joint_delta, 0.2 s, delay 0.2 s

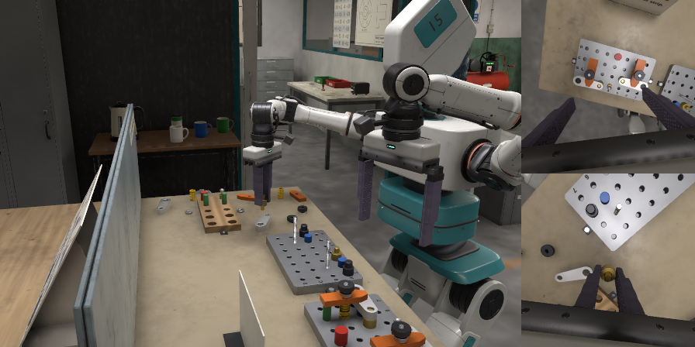R joints 104 42 -91 95 -79 97 117, 482 -209 982, 1 0 -100, 89 45 1, 27. L joints 134 44 -118 69 -63 105 -149, 499 360 1126, 0 0 -100, 17 -99 0, 128. Torso joints 317. Base. Camera 1066 963 1476, -42 -86 -30, -90 44 0

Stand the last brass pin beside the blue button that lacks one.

R538380522558563496683473 B500500500
